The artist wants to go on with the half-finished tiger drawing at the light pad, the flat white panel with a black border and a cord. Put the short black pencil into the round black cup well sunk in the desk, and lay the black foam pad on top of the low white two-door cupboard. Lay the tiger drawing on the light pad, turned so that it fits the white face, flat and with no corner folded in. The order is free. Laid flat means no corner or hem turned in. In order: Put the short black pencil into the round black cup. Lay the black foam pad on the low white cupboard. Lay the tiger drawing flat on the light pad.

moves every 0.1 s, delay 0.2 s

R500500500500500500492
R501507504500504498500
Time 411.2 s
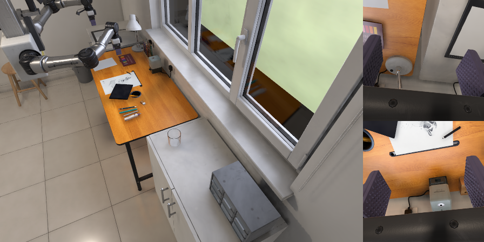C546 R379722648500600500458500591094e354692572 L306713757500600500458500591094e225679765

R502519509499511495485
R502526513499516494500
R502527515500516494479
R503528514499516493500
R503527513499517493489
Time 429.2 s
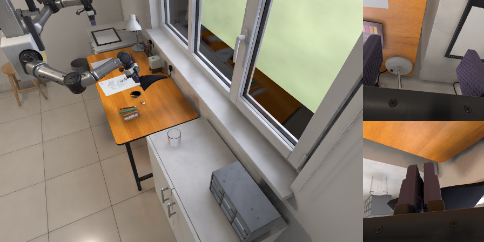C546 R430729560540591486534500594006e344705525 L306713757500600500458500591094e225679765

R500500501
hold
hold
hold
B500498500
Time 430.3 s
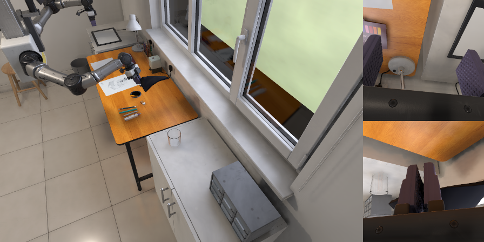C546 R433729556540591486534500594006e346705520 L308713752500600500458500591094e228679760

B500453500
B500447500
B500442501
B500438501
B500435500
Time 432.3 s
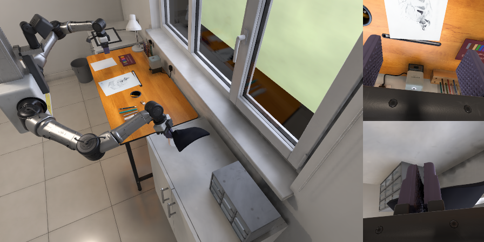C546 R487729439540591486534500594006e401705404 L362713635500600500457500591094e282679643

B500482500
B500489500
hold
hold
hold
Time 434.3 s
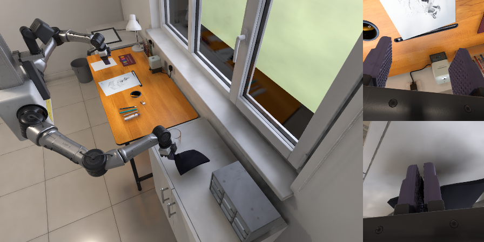C546 R487763429524597491534500594006e405717393 L365729626513596526492475597073e280685634

R498511501502500505540 L498519503511514496500e488506501
R499504500500500502540 L497520502511515496494
R500500499500500500540 L497520502511515497500
R500500500500500500540 L497521502510514497495
R500500500500500500540 L497520502510514497500
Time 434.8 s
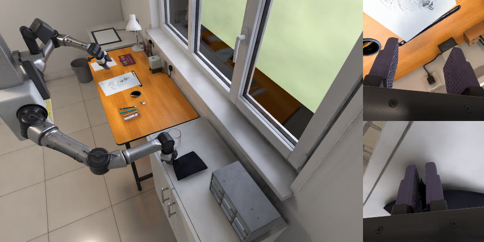C546 R485773430510599496534500594015e407720397 L363740628528588539516455588057e273690635

R500500500500500500540 L496520501511514497496
R500500500500500500537 L495521501511514497500
L495521500511515497496
L494522499511515497500
L493523499510514496500
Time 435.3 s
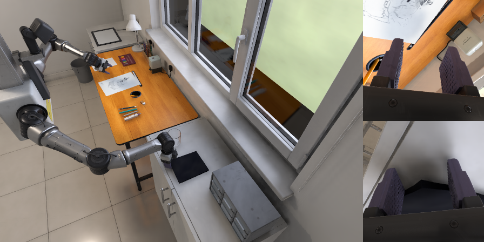C546 R485773430510599497534500594060e407720397 L362751629545577546535438570048e266697635

L491525498510514496500
L489526496511515497500
L486528496511514497500
L486526495510513497500
L491516496506508498500
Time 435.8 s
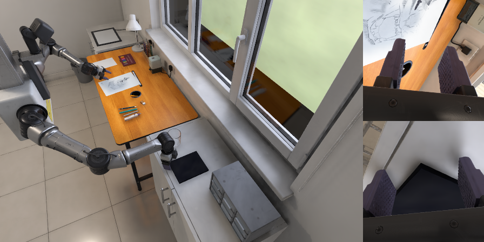C546 R485773430510599497534500594080e407720397 L357765628562564546547423544044e258703634

L497505499502503499500
R501499500
L501500501
hold
hold
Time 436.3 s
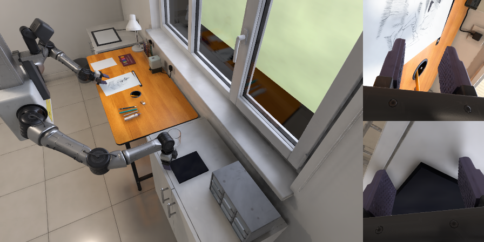C546 R485773430510599497534500594080e407720397 L353772626570557543549418530044e254706633

R500500499 L500500499
R500500499
hold
hold
R498477499 L500516499
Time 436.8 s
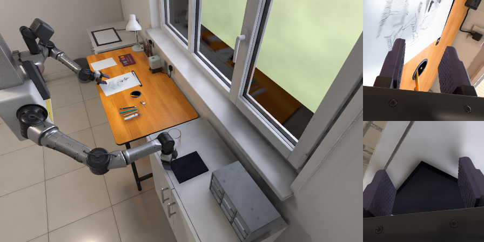C546 R485773430510599497534500594080e407720397 L353772626570557543549418530044e255706633

R495453498 L501530498
R492444496 L502527497
R487447496500500500505 L499516497
R476453496 L489506494500502501500
R466459496500500501510 L479503489500504501500
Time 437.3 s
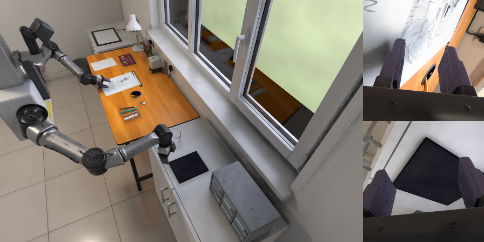C546 R482754429510599496534500594080e406714393 L354782625570557543549418530043e260709634

R458466494 L474503485500505501500
R454471493500501501509 L474503483499505501500
R452473493 L475503484499505501500
R455475494 L477503485500505500500
R471485496 L485503490
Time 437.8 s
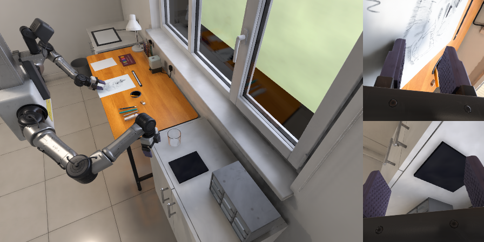C546 R462734426510599496534500594094e397707378 L343782619573557538551418526043e251709632

L493503496499501501500
hold
R500500500
L496502498500500500500
L483495492503500496500
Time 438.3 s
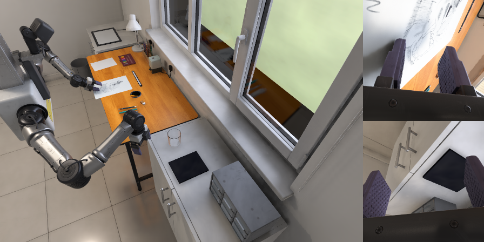C546 R452728425510599496535500594094e392704371 L339782616575557535552418524043e245708630

L470490486505500490500
L464493485507499486500
L468502487507499485500
L485516493507500485500e515515504
L501527500506501487500e529527508
